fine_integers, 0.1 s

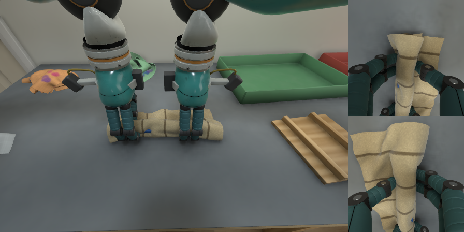R 401 -29 18, -1 1 -100, -100 -5 1, 22, tips 0 -21 145, 12 19 146, -12 18 146. L 399 94 21, -1 0 -100, 100 4 -1, 22, tips 0 20 145, 12 -19 146, -12 -19 146. Base. Head 0 45. Camera 189 0 265, 71 0 -71, 0 -100 0
40135,-2897,1819,22697,-21673,-226,2246,0,-2100,14507,1152,1889,14629,-1151,1822,14614,39950,9371,2140,-21747,-22573,113,2204,0,2027,14546,1151,-1869,14611,-1151,-1904,14626,0,0,0,-18,7854

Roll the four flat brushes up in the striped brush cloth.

40197,-2894,1957,22678,-21644,-275,707,0,-918,14100,1151,1017,14349,-1151,930,14326,40006,9378,2194,-21724,-22554,153,736,0,800,14121,1151,-1055,14358,-1152,-990,14340,2,-2,1,-48,7836
